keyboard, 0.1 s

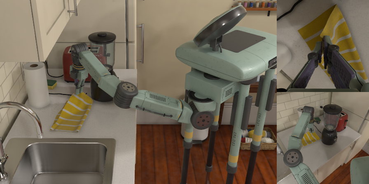R -320 910 1663, -13 98 12, 79 18 -59, 2. Camera 1017, 0 48 88, 100 0 0

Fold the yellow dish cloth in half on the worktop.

> a5 f1 w3 e1 x2
